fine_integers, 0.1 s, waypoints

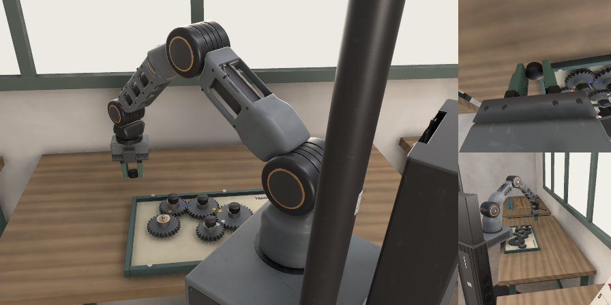R 584 -47 80, 1 0 -100, -73 -68 -1, 28. Base. Camera -186 577 710, 50 -70 -51, -81 -59 2
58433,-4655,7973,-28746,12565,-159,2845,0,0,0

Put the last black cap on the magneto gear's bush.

42913,1355,8973,-28775,12599,-54,39,48,0,-3
